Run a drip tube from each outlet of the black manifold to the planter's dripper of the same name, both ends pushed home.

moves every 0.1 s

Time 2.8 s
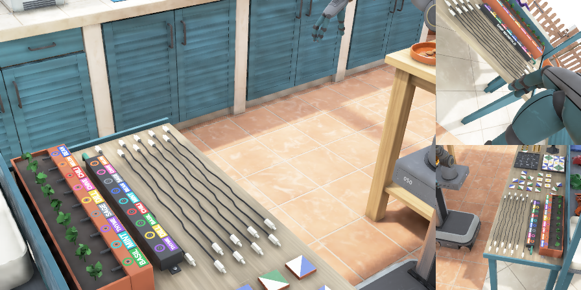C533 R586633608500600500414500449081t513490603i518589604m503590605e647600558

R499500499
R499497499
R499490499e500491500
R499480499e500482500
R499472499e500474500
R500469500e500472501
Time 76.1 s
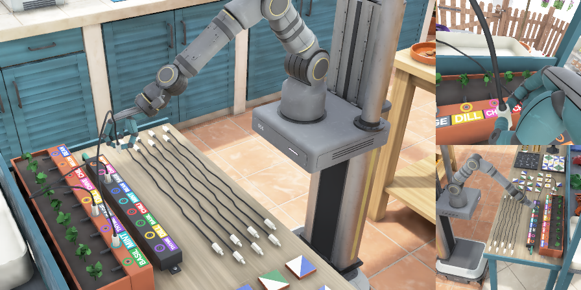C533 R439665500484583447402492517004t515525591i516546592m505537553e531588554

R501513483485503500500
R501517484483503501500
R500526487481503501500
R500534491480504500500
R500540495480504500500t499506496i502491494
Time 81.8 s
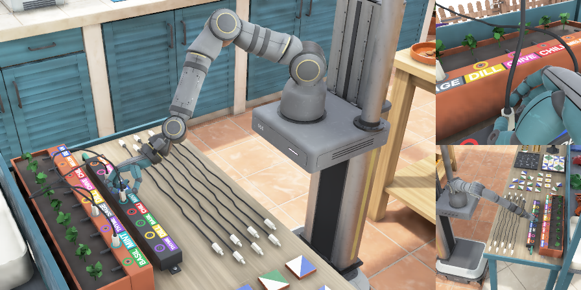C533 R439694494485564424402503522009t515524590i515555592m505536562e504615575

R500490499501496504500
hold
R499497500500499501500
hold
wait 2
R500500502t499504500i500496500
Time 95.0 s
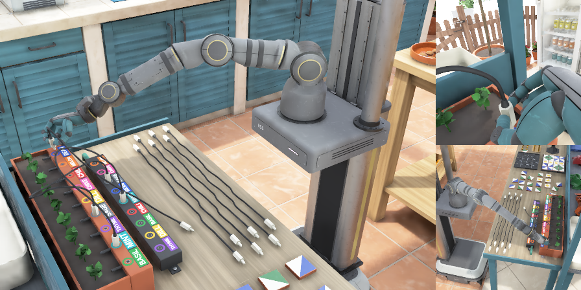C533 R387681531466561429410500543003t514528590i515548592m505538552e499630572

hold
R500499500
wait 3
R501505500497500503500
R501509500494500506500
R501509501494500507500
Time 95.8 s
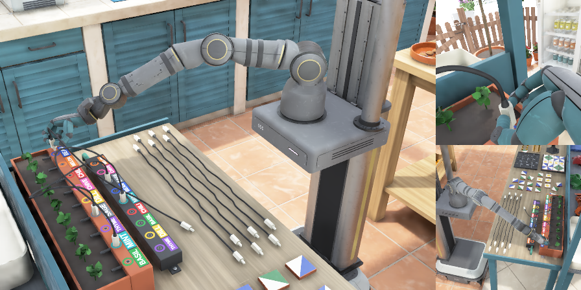C533 R387683531465559427410499543003t514528590i515548592m505538552e499631575

R500506501
R500504501
R500506500
R500508500
R501508500
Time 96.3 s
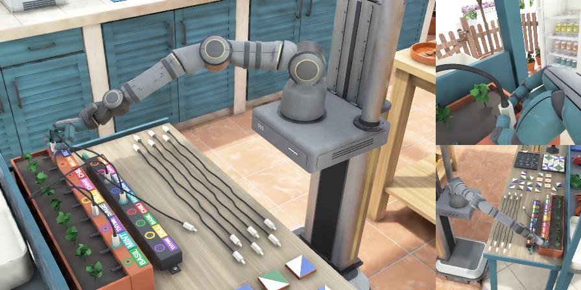C533 R387685531462555425410496543003t515528590i515548592m505538552e499636579

R501510499t501508497i502491495
R501511499t501510496i502490494m500499501
R501510498t500511495i502488493
Rt500513494i502487492
Rt500514493i503485490
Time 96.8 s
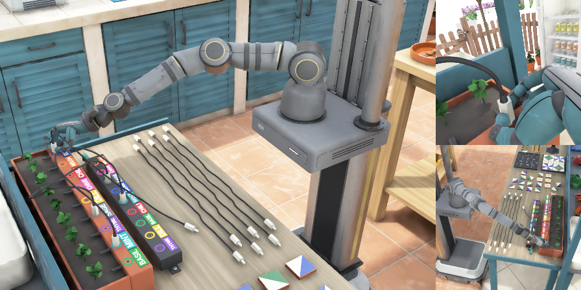C533 R387687531462555425410496543002t517528590i517548592m505538553e499637580

Rt500515493i502484489
hold
hold
hold
hold
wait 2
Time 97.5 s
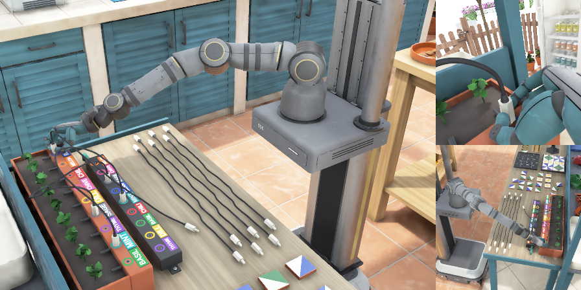C533 R387687532462555425410496543002t516529590i515549592m505537553e499638580

R502502499t499510496i502489493
R502501499t500502499i501497499
R501499499t500499500i499501500
R500498499t500498500i496502500
R499493499500501498500t500498500i498502500
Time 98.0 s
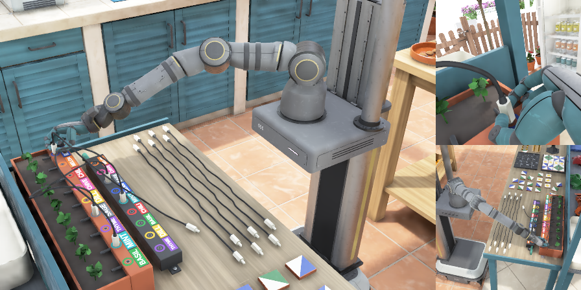C533 R387687531462555425410496543004t516527590i516550592m505537553e499637580

R499488500t500498500i499502500
R499483500499502497500t500497500i499503499
R499484502t500497500
R499487501500501498500i500501500
R499491501500501498500t499500500i500502500m500500502
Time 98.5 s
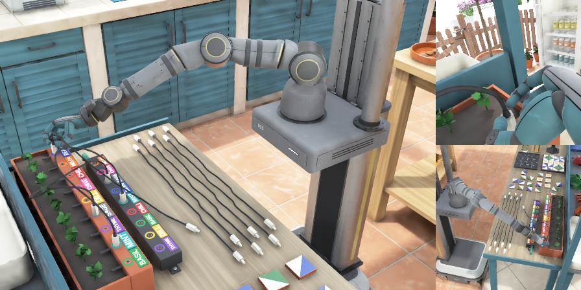C533 R387682531463556426410499544010t516523590i515554592m505537553e499632577

Rt499502500i500501500m500500505
hold
R500499500500500500500t499501500m500500505
Rm500500504
Rm500499504
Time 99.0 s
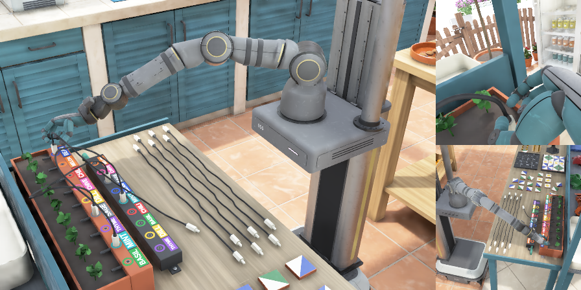C533 R387681531463556426411500545009t515525590i515555592m505537559e499630576

hold
Rt500504500i501495500
R501501499m500500501
Ri500495500
Ri500496500
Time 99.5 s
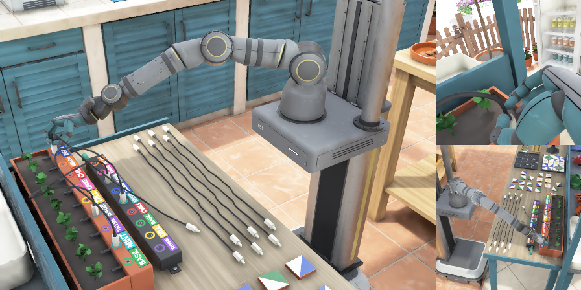C533 R387681531463556426411500545002t515528590i515550592m505536562e499630576

R500502500
R500504500t500501500
R500505500t500498501
R500506500t500503498i501495497m500500499
R500509500t501510495i502490494m500500497
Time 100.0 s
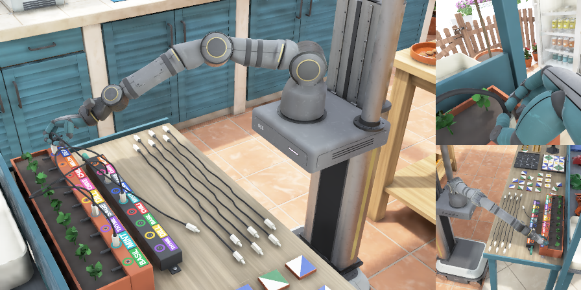C533 R387682531463556426411500545001t515528590i516547591m505536562e499631576

R500511500t501516491i503486491
R500514499t501515492m500500497
R500516498m500500497
R501518497t500513494i502488493
R501520496i502488494m500500497
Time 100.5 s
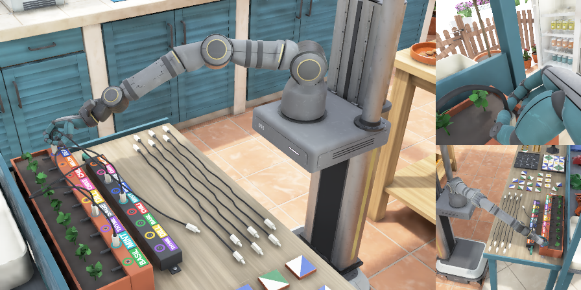C533 R387683532462555426411499545000t517531588i516545589m506536557e499633576

R501520496t500512495
Rm500500497
Rt500511495i502489494
Ri502489495
Rt500510496i502490495m500501499
Rm500501499
R502515498
R501508499t499506498i501495498m500500502
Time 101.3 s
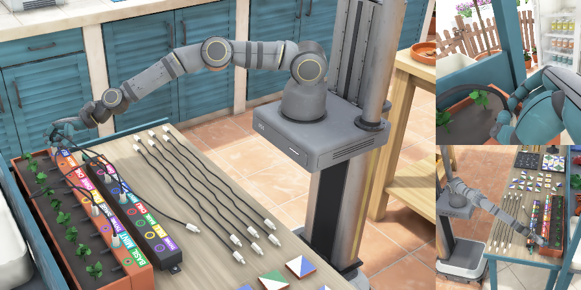C533 R387684531462555426411499545000t517531588i516545589m506537553e499634576

R501501501t498497502i499505501m500498504
R503494507t497491502i498512502m500499508
R506487515t498496502i499507502m500500507
R511476524t497491501i498511502m500501504
R516464531t499490501i499510501m500501502
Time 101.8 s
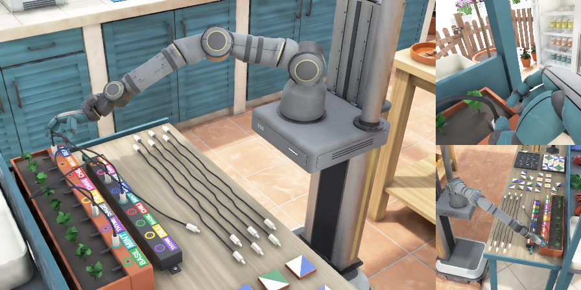C533 R389680536463556426411500545011t514523590i514557592m506537561e500628580

R524455532501496500500t498485502i498514500
R531451526501491500500t499484505i499516505
R542459507502485500500t499488505
R551472486503482499500
R557487467504479499500
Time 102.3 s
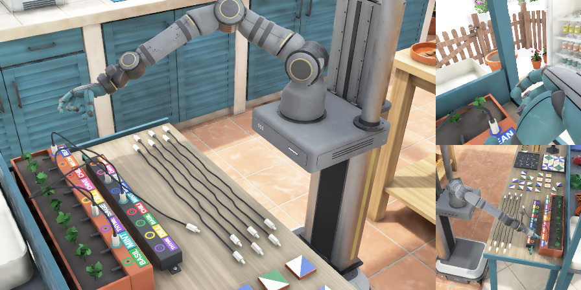C533 R404664541474558423405499532038t512505596i513574597m506537562e509612596

R558497457504477499500
R558502453503476499500
R557504451503476499500
R557504451503476499500
R557504451503476499500
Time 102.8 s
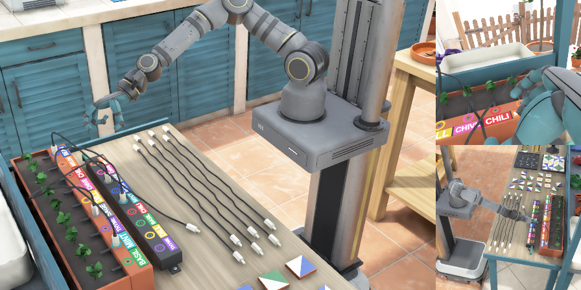C533 R425665524497562421400499503039t512505596i513574597m506537562e514608601

R557504451503477499500
R556504451504477499500
R556504451504477499500
R556505451504477499500
R556508451503477499500
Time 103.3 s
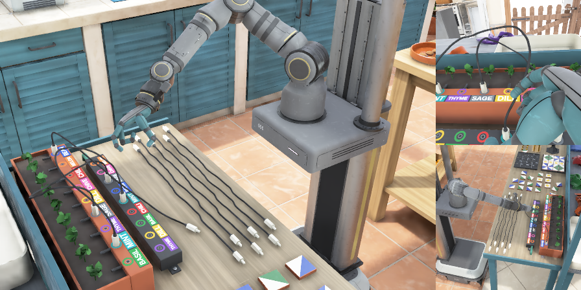C533 R451667502524566429405501469039t512505596i513574597m506537562e514606598

R555512452503477499500t501502497i500497497
R551523455503477499500t501508494i500492494
R547535459503477500500t501511495i501488495
R538548466503477499500t501510497i501489498
R530558472504477500500t500506499i500495500
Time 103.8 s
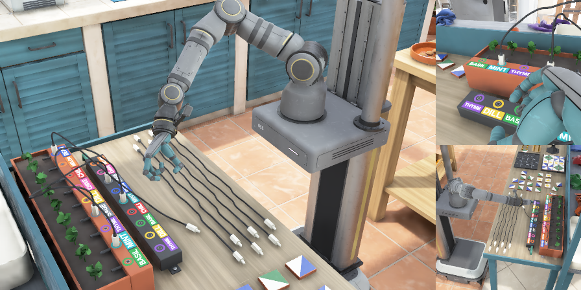C533 R471679486546568443420504440022t514515591i514562592m506537562e507612591

R523561479504478499500i500495500
R518559483504479500500
R513550488503481499500
R509539491502484500500t500502500
R506524495i500499500
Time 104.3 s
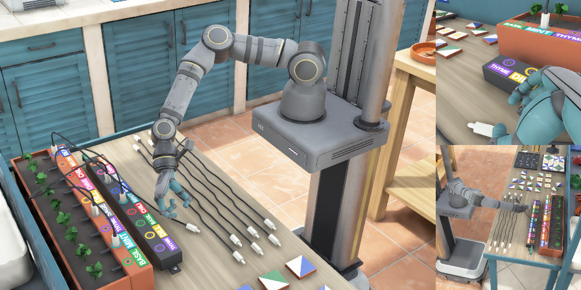C533 R478700480559570461439507421017t513518591i514558592m506537562e500629581

R503512498501495500500t501503500
Rt501503498i501495498
Rt500501500i500500499
Rt500501500i500501500
hold
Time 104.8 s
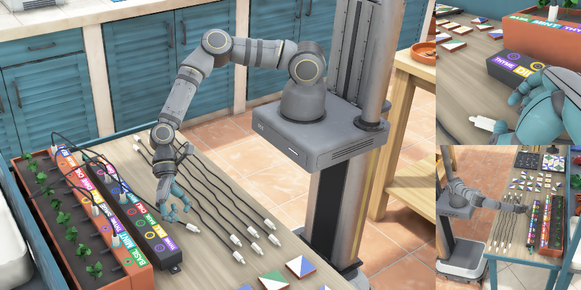C533 R479702480560570463441508420014t514521591i514557591m506537562e499631579

R501501499
R504504497
R508508494
R512511493500499500500
R513514492
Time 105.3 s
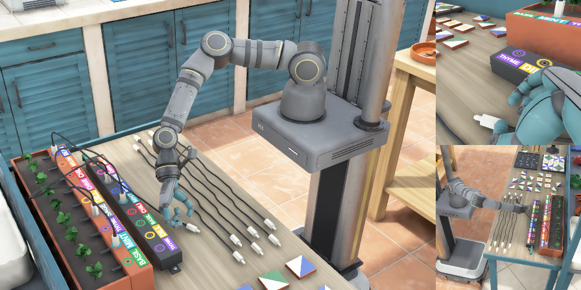C533 R481705478561570463441508419014t514521591i514558591m506537562e499632578

R512517493
R508516495
R505513497
R502508499t501505500i501495500
R501505500
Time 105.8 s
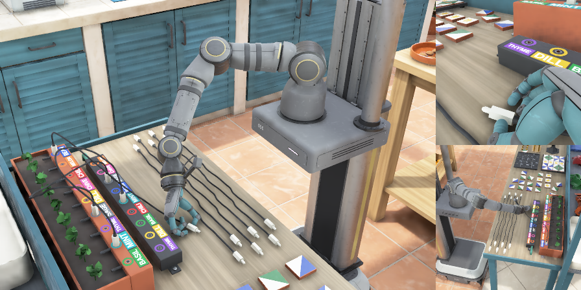C533 R484710476561570463442508419011t514523591i515556591m506537562e499636576

hold
Rt500498500i500496501
Ri500496501
Rt499497500i500496501
Ri500495500
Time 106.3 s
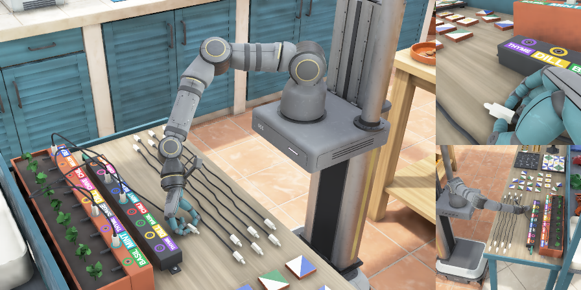C533 R484710476560571463442508419009t515522591i516550592m506537562e499636576

Ri500495500
R500502501i500495500
R498498502t500503499i500499499
R496493503t501510496i501494496m500500498
R492484505502499504500t501516493i502489492m500500497
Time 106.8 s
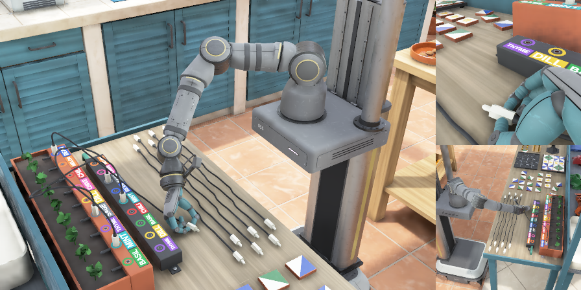C533 R483709477561571463442508419005t514524590i516546591m506537561e499636577

R489474507503498509500t501512495i502490494
R486465508506496515500t501512495i502490494m500500497
R484459509507495518500i501489494
R484456509508495521500m500500497
R484454509509495522500t502509496i501490495
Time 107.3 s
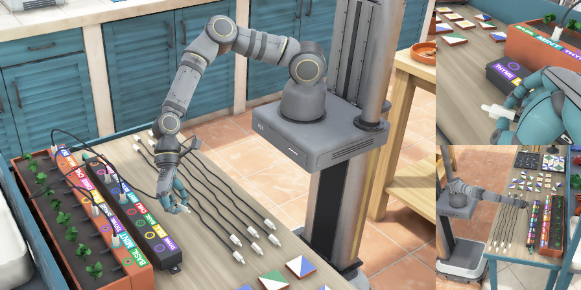C533 R477695480545585473445502417004t514526591i517546591m506537557e502620576

R484454508509494523500t502507496i501493496m500500497
R485454508510494523500
R485454508510494523500i498493496m500500498
R485454509509494523500m500500498
R483454510509494523500
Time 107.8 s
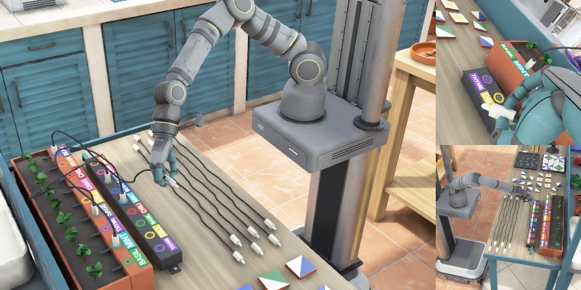C533 R470677484517598487452497412004t514526591i516546591m506537554e512601573

R480457511509494523500
R474463514510495524500
R469469516509495524500
R464478520509495524500
R461486521509494523500
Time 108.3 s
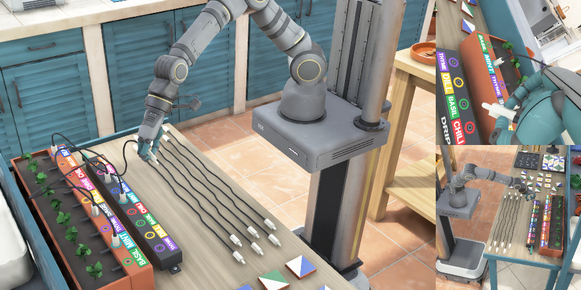C533 R457664491484599500460494408004t515526591i516546591m506537553e521592571

R459493523510494523500
R459496523510494523500
R459499523509494524500
R459502523509495524500
R462511521509495524500
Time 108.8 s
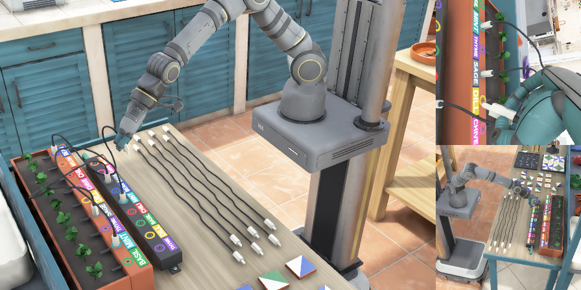C533 R440663500453588510470495405004t515526591i516546591m506537553e521591570

R467522519509495523500t501507497
R477532513509494521500
R486537509508495520500t501510495i502490494m500501500
R493540504507495519500t501511494i502489493
R496540503506496517500t502513493i503487492
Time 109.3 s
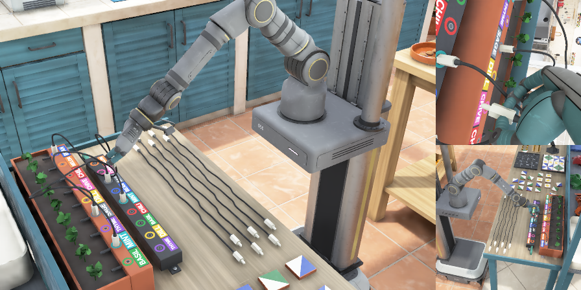C533 R432676504430570514478498402004t515526591i517546592m506538553e523594554

R497539503505498514500t502517491i503484490
R498538503t502514493i502486492m500500499
R499534502t501510496i502490495
R500527502t501511495i502489494
R500518501t501509496i502491495
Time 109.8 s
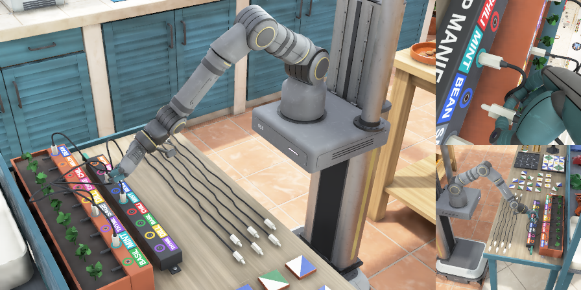C533 R431690505423562516479500402004t514526591i516546592m506538552e523602540

Rt501510496
Rt501512495i501489494
Rt502514493i502487492
Rt502515492i501486491
Rt503517491i502484490
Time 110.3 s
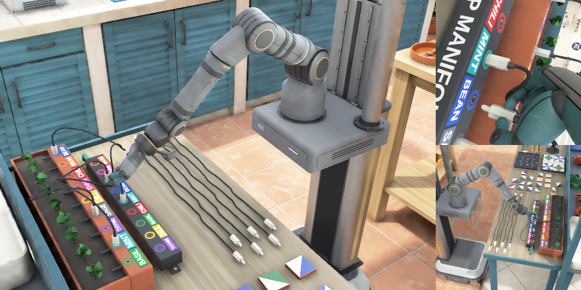C533 R431691505423562516480499402004t514525591i516546592m506538552e523604540

Rt503519489i504483488
hold
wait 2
R500500500
hold
hold
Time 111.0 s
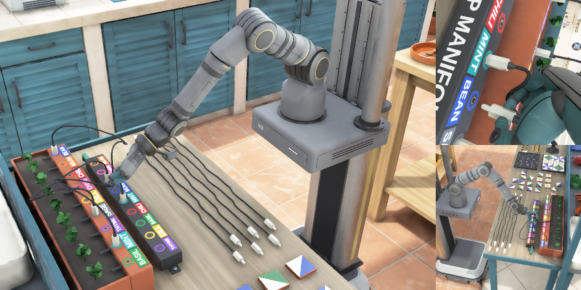C533 R431691505423562516480500402004t514526591i515546592m506538552e523604540

hold
R500504498500500499500
R500507497
R500509497
R501509498
R501509499
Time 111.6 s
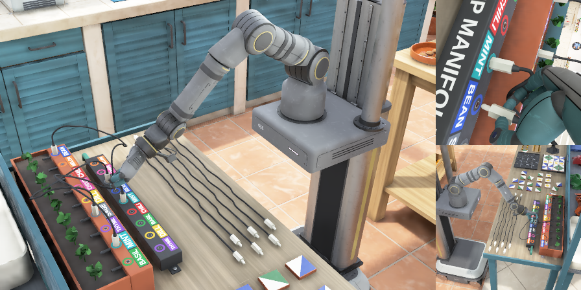C533 R431693504424563515479499402004t514526591i515546592m506538552e522605539

R501509500
R500510500
R500512500
R501513500
R502513500
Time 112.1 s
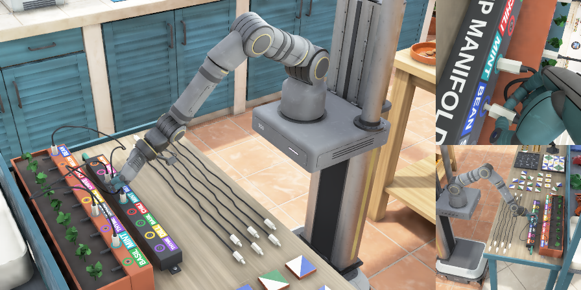C533 R431695505424563515479498402004t514526591i515546592m506538552e521607539

R502512500
hold
hold
R501509499
hold
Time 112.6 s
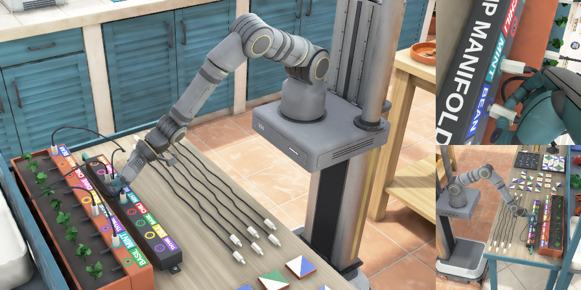C533 R431696505424564514480497402004t514526591i515546593m506538552e521607539

hold
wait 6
R501507499t503519489i504482487
R501505499t503517491i504485489m500500501
R501502499t501509496i501495495m500499505
R501501499t501501499i500505499m500498507
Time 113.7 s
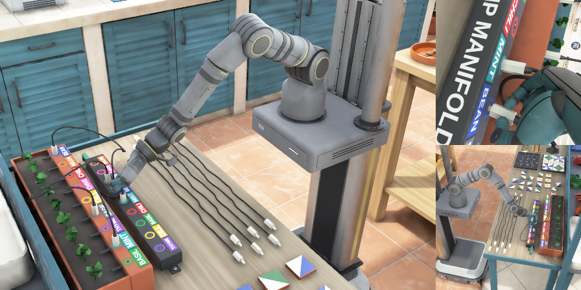C533 R431696505424564514480498402004t514526591i515546592m506538553e521607539

R501499499t500498499i499508499m500499506
R500496499i499509500
R501491498t500498500i499508500m500500502
R501489498m500500503
R501488498
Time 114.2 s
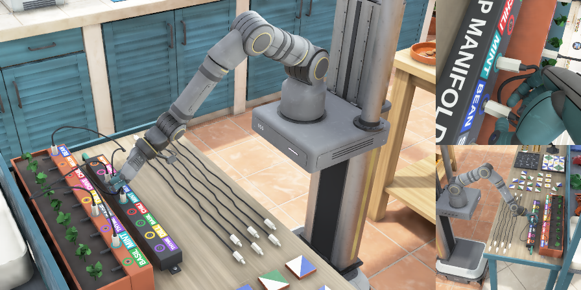C533 R431694505424563515479499402010t514524590i514556591m506536560e522606539

R501490499i500503500
R501493499501499500500t500501500i500502500
Ri500499500
Ri500497500
hold
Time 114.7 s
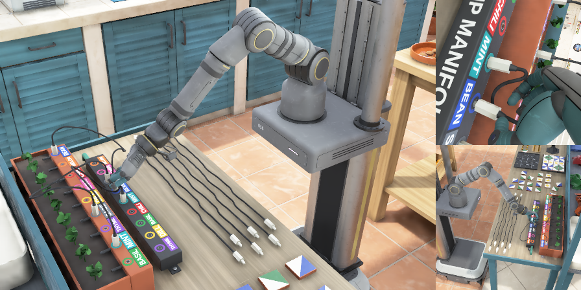C533 R431692505424563515480500402010t514524590i514557591m506536562e522604540

hold
Ri500499500
hold
hold
hold
R499500501
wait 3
R500500501t500502500i500497500
R499501502t500504500i500495500
hold
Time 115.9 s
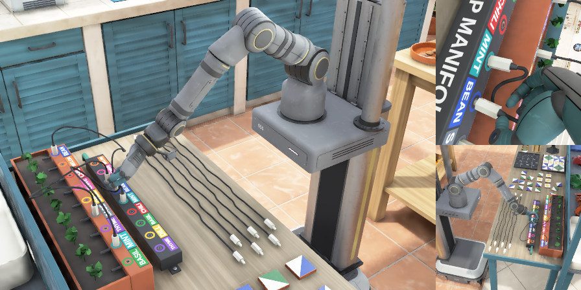C533 R431692505424563515480500402006t514526590i515553592m506536562e522604540

R499502502i500495500
R500503501i500497500
R500505501t500497500i500499500
R500506500t501502498i501496497m500500499
R499508500t502510495i502489494m500500498
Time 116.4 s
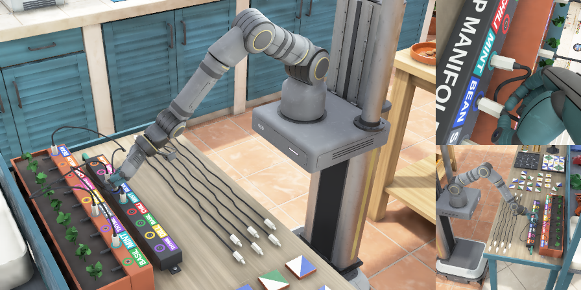C533 R431693505424563515480500402002t513528590i515549592m506536562e522605540

R500509500t504517491i504484489m500500497
R500511500t504517491i504484489
R500514501t505517491i504483489m500500497
R500516501
R499517502m500500497
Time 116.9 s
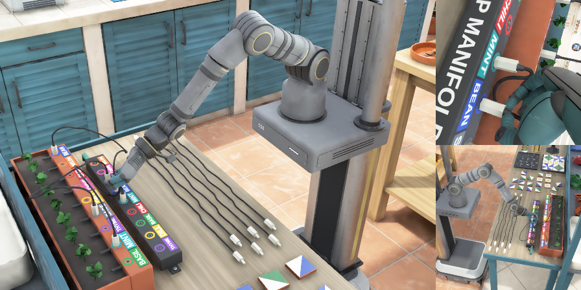C533 R431694505424563515480499402000t512530588i515547591m506537558e521606539

R500516502t505515493
Rt505514494i503485490m500500497
R500516502t505512495i503486491
Rt506511496i503487492m500500498
Rt506510497i503487493m500501498
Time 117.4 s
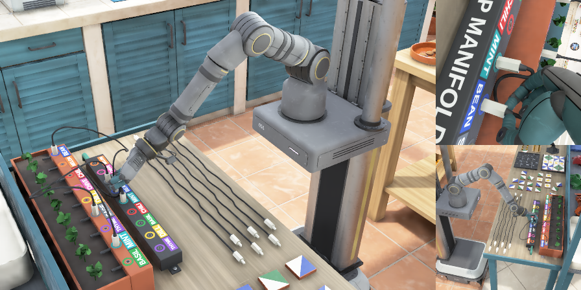C533 R431695505424563514480498402000t510531587i515547591m506537554e520607539

Rt506511496i503487492
Rt506512496i503486491
hold
R500510501t506510497i503487492
R500504501t505502501i501496497m500499504
R502498500t504493504i499507500m500498507
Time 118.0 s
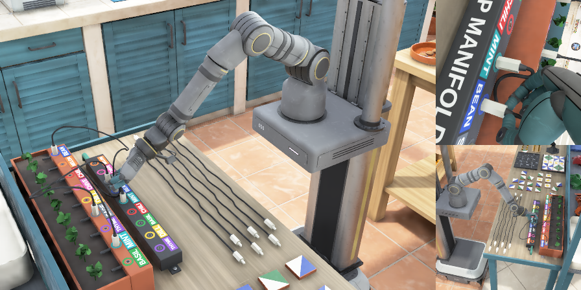C533 R431695505424563514480498402000t511531587i516548591m506537555e521606540

R508494499t504490503i499510500m500500506
R514487497t504493503i499508501m499500506
R520477495t503489503i499511501m499501506
R525467493499501499500t500489501i498516500m500500503
R525458495497503495500t498486502i498519501m500500501
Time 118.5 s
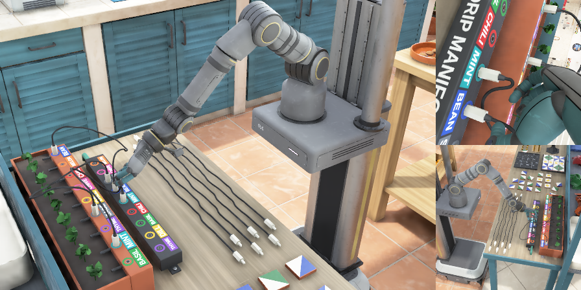C533 R437687504425564515480499402023t515516591i513565592m505537563e526600540

R524453495494505490500t498486505i499514505
R523451495492506486500i500506505
R525452492490508483500
R528456488489508482500
R533463483488509481500
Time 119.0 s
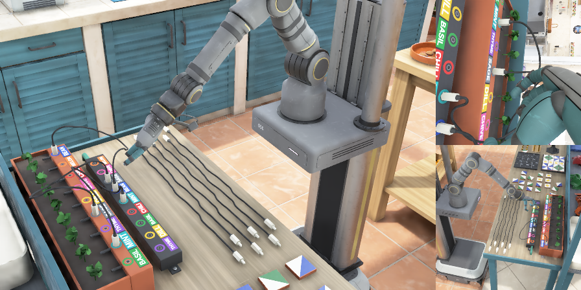C533 R448669500441580513470492405039t513504596i513575597m505537563e535586553

R537473478488509480500
R540483473487509480500
R541493470487509480500
R541499469487509480500
R542503468487509480500
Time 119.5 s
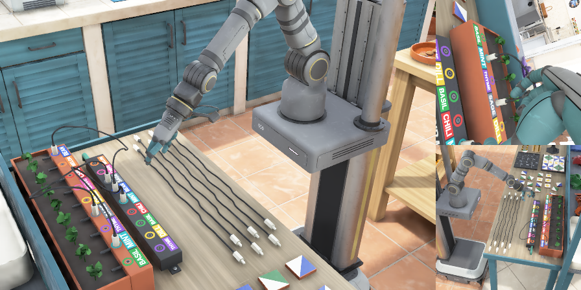C533 R465664489466594503455486412039t513504596i513575597m505537563e539582559

R542504468487509480500
R542505469488509480500
R541505469488509480500
R541506469487509480500
R541508469487509480500
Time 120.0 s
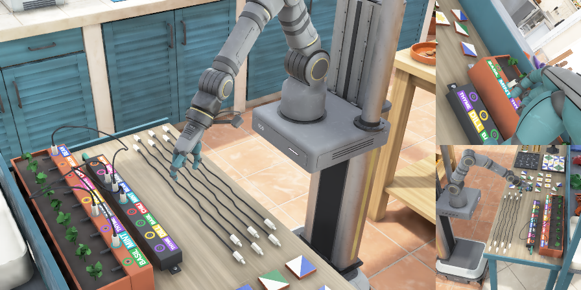C533 R483666475492599488440486421039t513504596i513575597m505537563e540582557

R540512470487509480500
R538518471487509480500
R535525473487509480500
R531533477487509480500t500505495i500494494
R526541481488509480500t501511494i501489495
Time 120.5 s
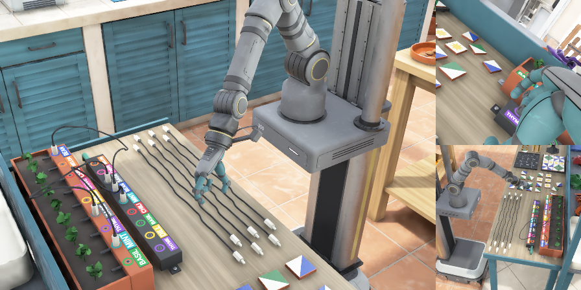C533 R499675464517594470427492432035t513507594i513571594m505537563e537585553

R521546485488509480500t501512495i501488496
R517550488487509480500t501510498i501490499
R514550490487509480500t500505499i500495499
R512547492487509481500i500496500
R509540494488509482500
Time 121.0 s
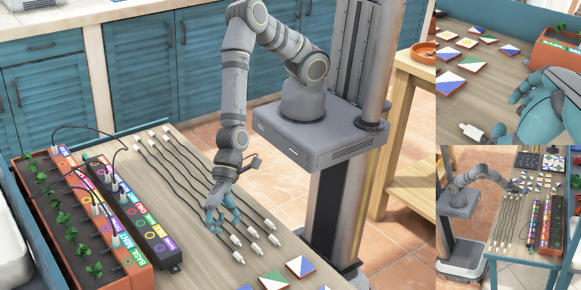C533 R506695458536580452419502442017t514518591i514559592m505537563e518600551

R507532495490508485500
R505522497492506488500t500503500
Rt500501500i500497499m500500499
R501505500t501507498i502491496m500500498
Rt500501500i500499500m500500499
